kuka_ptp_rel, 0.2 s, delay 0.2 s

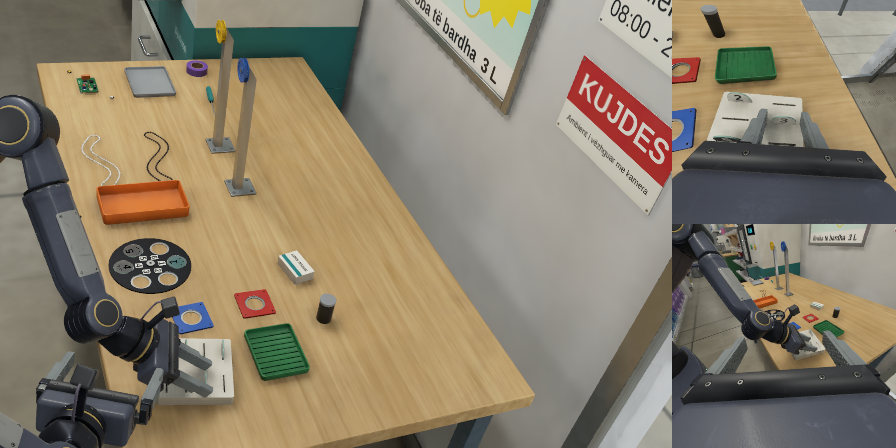R joints 40 -8 -3 127 61 76 50, 354 -238 245, 57 78 -27, 81 -59 2, 110. L joints -19 61 26 100 52 -46 113, 544 -135 37, 74 -29 -60, -36 -93 0, 47. Torso joints 495. Camera 126 -936 1109, 48 62 -61, 85 -49 18

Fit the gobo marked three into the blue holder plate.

L: PTP_REL {A1 -0.06, A2 -0.01, A3 -0.03, A4 -0.13, A5 0.27, A6 0.08, A7 -0.25}
L: GRIP(44.0)
